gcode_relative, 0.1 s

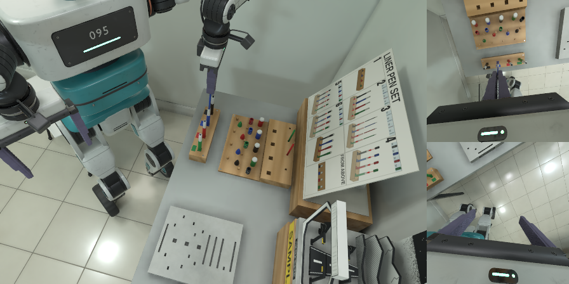R 297 -224 261, 0 0 -100, 0 -100 0, 128. L 321 226 220, 0 0 -100, 58 -82 0, 4. Base. Camera 747 -195 817, -38 41 -83, 66 75 7

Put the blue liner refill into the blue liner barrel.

T2 G91 G1 X0.0 Y0.0 Z-10.3 A0.0 B0.0 C0.0 S0.2
